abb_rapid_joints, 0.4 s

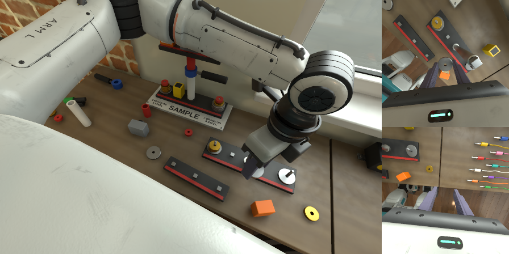R joints 101 78 -90 135 -81 96 -123, 309 -300 168, 0 1 -100, 0 -100 -1, 53. L joints 97 9 -98 103 96 -82 154, 358 -25 113, -1 1 -100, 87 -49 -1, 46. Torso joints 314. Base. Head 28 54. Camera 134 34 513, 52 28 -81, 47 -88 0
T_ROB_R: MoveAbsJ [100.5,78.3,-89.9,135.0,-81.0,95.6,-123.0], vmax, fine, tool0;
T_ROB_R: g_MoveTo 52.8;
T_ROB_L: MoveAbsJ [96.9,9.1,-98.1,103.3,95.6,-82.1,153.7], vmax, fine, tool0;
T_ROB_L: g_MoveTo 45.7;
Set_torso [313.9];
Set_base [0.0,0.0,0.0];
Set_head [27.9,54.0];

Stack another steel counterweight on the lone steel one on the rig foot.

T_ROB_R: MoveAbsJ [100.4,78.1,-90.0,135.0,-81.2,95.6,-122.7], vmax, fine, tool0;
T_ROB_L: MoveAbsJ [92.7,-7.5,-98.0,76.1,94.7,-82.5,143.5], vmax, fine, tool0;
T_ROB_L: g_MoveTo 35.8;
